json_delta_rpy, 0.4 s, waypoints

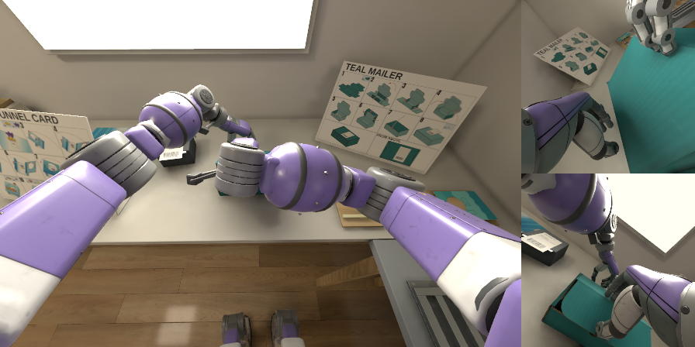R 454 24 949, 19 -1 -98, 98 -4 19, 47, tips 15 15 124, 21 78 125, 4 78 125, -12 78 121. L 617 33 858, 0 0 -100, -13 99 0, 26, tips 15 -26 125, 21 -67 125, 4 -68 125, -12 -68 122. Base. Camera 150 -5 1329, 59 -4 -80, -7 -100 0

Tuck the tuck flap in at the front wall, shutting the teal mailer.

{"right": {"position": {"x": -0.5, "y": 0.1, "z": -1.4}, "rotation": {"roll": -0.2, "pitch": -3.4, "yaw": 0.5}, "thumb": {"thumb_x": -0.3, "thumb_y": 0.0, "thumb_z": 0.0}, "middle": {"middle_x": 0.0, "middle_y": -0.5, "middle_z": 0.0}, "ring": {"ring_x": 0.0, "ring_y": 0.2, "ring_z": 0.0}}, "left": {"position": {"x": -4.4, "y": 1.2, "z": 0.0}, "rotation": {"roll": 0.2, "pitch": 0.0, "yaw": 0.3}, "thumb": {"thumb_x": -0.3, "thumb_y": -0.4, "thumb_z": 0.0}, "middle": {"middle_x": 0.0, "middle_y": -0.1, "middle_z": 0.0}, "ring": {"ring_x": 0.0, "ring_y": -0.1, "ring_z": 0.0}}, "base": {"forward": 0.0, "left": -0.2, "turn_left": 0.0}}
